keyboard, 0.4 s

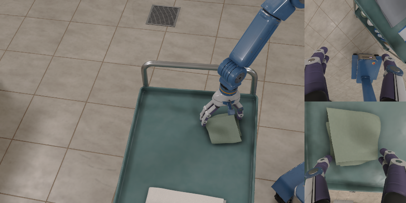R 140 1427 1100, -11 99 -2, -98 -12 -18, 117, tips 0 -66 147, 12 67 148, -12 67 148. L 349 1435 607, 0 100 0, -53 0 85, 126, tips 0 75 145, 12 -74 147, -12 -74 147. Camera 2261, -6 77 64, 100 7 0

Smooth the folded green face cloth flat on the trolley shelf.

R> d4 f1 w1 x8 thumb 0 4 -2 index 0 -4 -1 middle 0 -4 -1
